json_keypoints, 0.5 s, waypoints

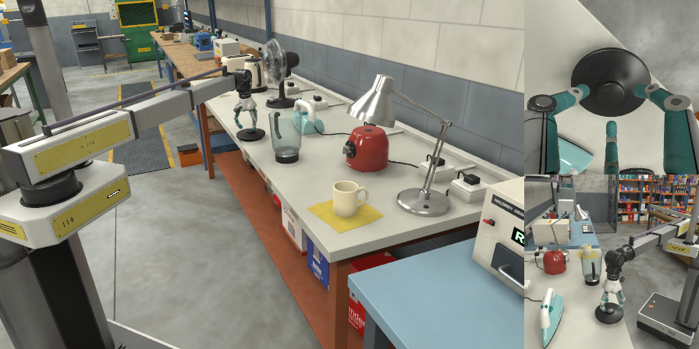R 124 1019 966, 1 12 -99, -82 56 6, 72, tips 0 -44 146, 38 22 146, -38 22 146. Camera 1034 -578 1590, -43 79 -44, 89 44 -7
{"arm": {"points": [123.4, 1004.6, 1085.0, 161.9, 992.9, 962.9, 86.1, 1044.7, 968.7], "thumb": [0.0, -44.4, 146.3], "index": [38.1, 21.8, 146.2], "middle": [-38.0, 21.7, 146.3]}}

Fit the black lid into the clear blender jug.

{"arm": {"points": [123.2, 1004.6, 1061.8, 161.9, 992.8, 939.7, 85.7, 1044.9, 945.5], "thumb": [0.0, -44.2, 146.3], "index": [38.2, 21.2, 146.6], "middle": [-38.3, 21.8, 146.3]}}
